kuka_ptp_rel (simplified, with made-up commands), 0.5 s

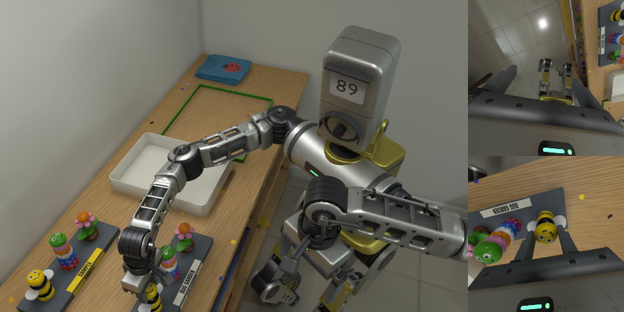R joints 83 15 -77 56 -102 95 -82, 575 -115 129, 0 0 -100, 85 53 0, 44. L joints 153 39 -120 100 137 -98 51, 359 186 400, 0 0 -100, 0 -100 0, 110. Torso joints 351. Base. Camera 707 410 1069, -44 -58 -69, -80 61 1

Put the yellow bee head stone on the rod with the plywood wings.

R: PTP_REL {A1 -0.49, A2 0.01, A3 -0.02, A4 -0.01, A5 -0.34, A6 -0.42, A7 3.97}
R: GRIP(36.2)
L: PTP_REL {A1 -0.04, A2 -0.03, A3 0.00, A4 -0.07, A5 -0.01, A6 -0.01, A7 -0.04}
